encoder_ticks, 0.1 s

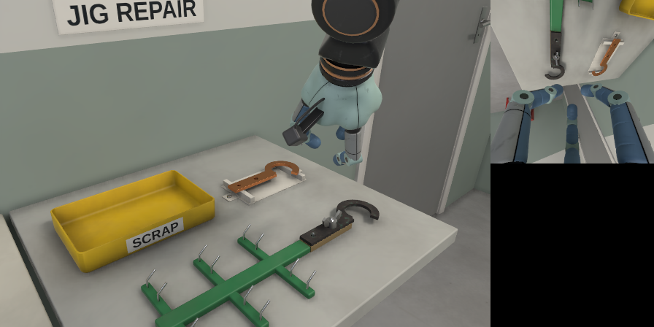R joints -5 -11 126 -42 37 50, 403 -66 999, 41 -36 -84, 85 -18 49, 32, tips 0 -25 146, 21 12 146, -21 12 146. Torso joints 164. Base. Camera 25 314 1225, 76 -47 -45, -52 -85 0
1996,1923,3484,1575,2468,2620,32,0,-25,146,21,12,146,-21,12,146,164,0,0,2048

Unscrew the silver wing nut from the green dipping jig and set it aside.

2030,1946,3461,1677,2465,2757,34,0,-26,146,21,13,146,-21,13,146,164,0,0,2048
